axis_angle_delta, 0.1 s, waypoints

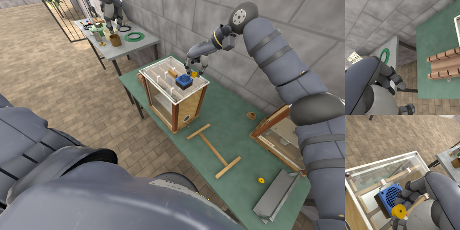R 546 91 1103, -1 0 -100, 0 100 0, 17, tips 16 28 124, 24 60 125, 6 59 125, -10 43 56, -22 42 51. L 549 441 1223, 0 32 -95, -100 0 0, 16, tips 15 -25 124, 16 -68 126, 6 -43 74, -10 -40 66, -21 -39 59. Base. Head 21 56. Camera 116 26 1417, 52 20 -83, 36 -93 0

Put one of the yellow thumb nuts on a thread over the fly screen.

right position: 0.5 0.5 -0.4; rotation: 0.42 -0.39 -0.82 0.6; gripper: 0.2; thumb: 0.1 1.2 -0.3; index: -0.1 -0.6 -0.2; middle: 0.0 -0.4 -0.2; ring: 0.0 0.0 0.0; little: 0.1 -0.1 0.1
left position: 0.0 -0.1 0.0; rotation: 0.88 -0.27 -0.39 0.4; gripper: 1.6; thumb: 0.0 0.0 0.0; index: 0.0 0.0 0.0; middle: 0.0 0.0 0.0; ring: 0.0 0.0 -0.1; little: 0.0 0.0 0.0
head: -0.1 0.0
